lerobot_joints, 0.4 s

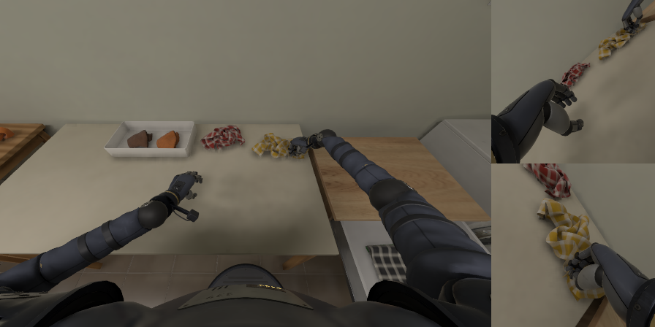R joints 52 29 -55 47 75 -43 -30, 690 -254 822, 1 1 -100, 84 54 1, 0, tips 15 49 120, 24 55 124, 4 55 124, -13 52 122, -28 54 110. L joints 4 56 -43 127 -9 -46 62, 452 195 894, 36 -9 -93, -90 23 -38, 39, tips 15 -20 125, 21 -74 126, 4 -74 126, -13 -74 122, -28 -77 110. Torso joints 765. Base. Head 0 52. Camera 125 0 1470, 62 0 -79, 0 -100 0
{"right_j1.pos": 51.9, "right_j2.pos": 28.9, "right_j3.pos": -55.0, "right_j4.pos": 47.4, "right_j5.pos": 75.0, "right_j6.pos": -43.4, "right_j7.pos": -30.4, "right_grip.pos": 0, "right_thumb_x.pos": 14.9, "right_thumb_y.pos": 49.5, "right_thumb_z.pos": 120.0, "right_index_x.pos": 24.1, "right_index_y.pos": 54.6, "right_index_z.pos": 124.4, "right_middle_x.pos": 3.7, "right_middle_y.pos": 55.0, "right_middle_z.pos": 123.8, "right_ring_x.pos": -12.5, "right_ring_y.pos": 52.2, "right_ring_z.pos": 121.6, "right_little_x.pos": -27.5, "right_little_y.pos": 54.5, "right_little_z.pos": 109.6, "left_j1.pos": 3.8, "left_j2.pos": 56.2, "left_j3.pos": -42.6, "left_j4.pos": 127.5, "left_j5.pos": -8.5, "left_j6.pos": -46.0, "left_j7.pos": 62.3, "left_grip.pos": 41, "left_thumb_x.pos": 14.6, "left_thumb_y.pos": -19.7, "left_thumb_z.pos": 124.9, "left_index_x.pos": 21.1, "left_index_y.pos": -74.2, "left_index_z.pos": 125.5, "left_middle_x.pos": 3.8, "left_middle_y.pos": -74.0, "left_middle_z.pos": 125.7, "left_ring_x.pos": -12.9, "left_ring_y.pos": -74.5, "left_ring_z.pos": 121.7, "left_little_x.pos": -27.7, "left_little_y.pos": -76.7, "left_little_z.pos": 109.6, "t1.pos": 765.5, "forward.pos": 0.0, "left.pos": 0.0, "turn_left.pos": 0.0, "pan.pos": -0.1, "tilt.pos": 52.0}

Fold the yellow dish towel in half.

{"right_j1.pos": 52.6, "right_j2.pos": 31.4, "right_j3.pos": -55.2, "right_j4.pos": 52.7, "right_j5.pos": 73.3, "right_j6.pos": -45.6, "right_j7.pos": -26.0, "right_grip.pos": 0, "right_thumb_x.pos": 19.9, "right_thumb_y.pos": 75.9, "right_thumb_z.pos": 104.4, "right_index_x.pos": 19.6, "right_index_y.pos": 35.6, "right_index_z.pos": 114.8, "right_middle_x.pos": 4.5, "right_middle_y.pos": 45.6, "right_middle_z.pos": 119.9, "right_ring_x.pos": -12.5, "right_ring_y.pos": 51.6, "right_ring_z.pos": 121.5, "right_little_x.pos": -27.5, "right_little_y.pos": 53.2, "right_little_z.pos": 109.6, "left_j1.pos": 3.8, "left_j2.pos": 56.2, "left_j3.pos": -42.6, "left_j4.pos": 127.4, "left_j5.pos": -8.6, "left_j6.pos": -46.0, "left_j7.pos": 62.3, "left_grip.pos": 41, "left_thumb_x.pos": 14.8, "left_thumb_y.pos": -20.0, "left_thumb_z.pos": 124.9, "left_index_x.pos": 21.1, "left_index_y.pos": -74.2, "left_index_z.pos": 125.5, "left_middle_x.pos": 3.9, "left_middle_y.pos": -73.2, "left_middle_z.pos": 125.6, "left_ring_x.pos": -12.9, "left_ring_y.pos": -74.6, "left_ring_z.pos": 121.7, "left_little_x.pos": -27.6, "left_little_y.pos": -76.2, "left_little_z.pos": 109.5, "t1.pos": 765.5, "forward.pos": -0.1, "left.pos": 0.0, "turn_left.pos": 0.0, "pan.pos": -0.1, "tilt.pos": 52.0}
